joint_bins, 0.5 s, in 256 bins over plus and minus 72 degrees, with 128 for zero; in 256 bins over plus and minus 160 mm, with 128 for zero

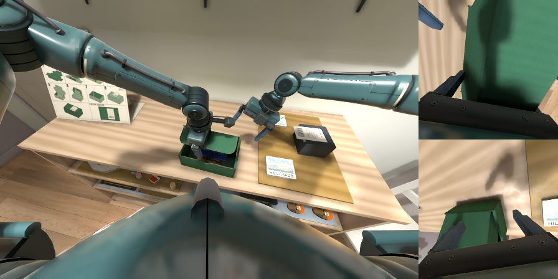R joints 97 47 -107 99 108 -58 64, 479 -141 127, 3 40 -92, -31 -87 -39, 105. L joints 112 13 -124 107 90 -53 -16, 436 15 112, 23 -6 -97, -93 29 -24, 100. Torso joints 439. Base. Head -1 50. Camera 106 -1 513, 65 -1 -76, -1 -100 0

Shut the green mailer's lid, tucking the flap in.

133 135 125 150 120 131 144 242 128 128 128 128 128 128 128 232 127 128 128 128 128 128
